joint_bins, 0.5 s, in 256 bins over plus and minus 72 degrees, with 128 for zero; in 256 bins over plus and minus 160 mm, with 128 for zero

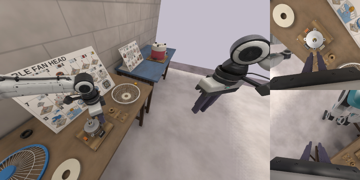R joints 101 68 -89 120 99 -97 42, 379 -300 229, 0 0 -100, -17 98 0, 28. L joints 96 42 -108 111 89 -75 3, 418 171 105, 1 0 -100, 91 42 1, 17. Torso joints 395. Base. Camera 152 -3 570, 73 -3 -68, -4 -100 0

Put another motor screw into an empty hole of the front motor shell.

128 128 128 128 128 128 128 56 126 107 130 109 133 128 199 43 127 128 128 128
